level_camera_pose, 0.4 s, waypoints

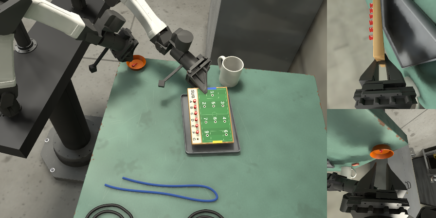R -129 847 850, 57 70 43, -50 -12 86, 27. L 149 832 666, 68 22 -70, -1 96 29, 18. Camera 1714, 1 81 58, 100 -1 0
R468712463557570543450488586027 L537708416568522430499596529018

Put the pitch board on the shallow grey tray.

R459705446552578534455491589037 L538710416568521430499596528058
